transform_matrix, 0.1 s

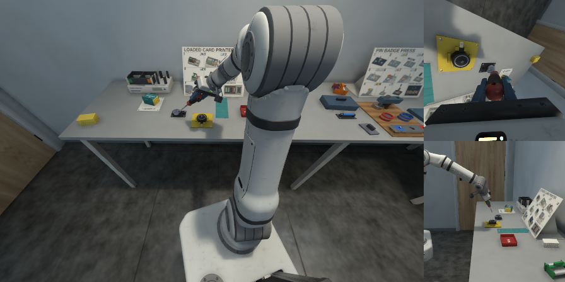R 591 23 179, 42 55 -73, -20 83 52, 31. Base. Camera -2 127 567, 62 -19 -76, -30 -95 0
matrix: -0.887 -0.197 0.417 0.591 0.072 0.834 0.547 0.023 -0.456 0.515 -0.726 0.179; gripper: 0.031
base: 0.000 0.000 0.000

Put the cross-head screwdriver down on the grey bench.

matrix: -0.877 0.114 0.467 0.587 0.393 0.730 0.560 0.037 -0.277 0.674 -0.685 0.172; gripper: 0.000
